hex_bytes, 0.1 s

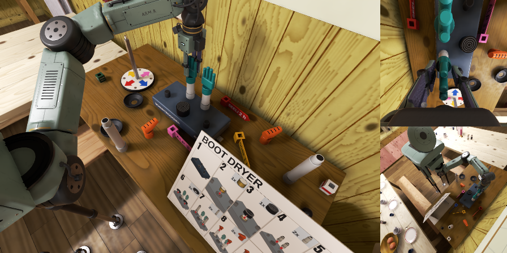R 10 439 572, -1 100 0, -70 0 -72, 36. Base. Camera 647, 1 82 57, 100 -2 0

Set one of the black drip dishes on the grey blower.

7FA801742800800800B28800800800
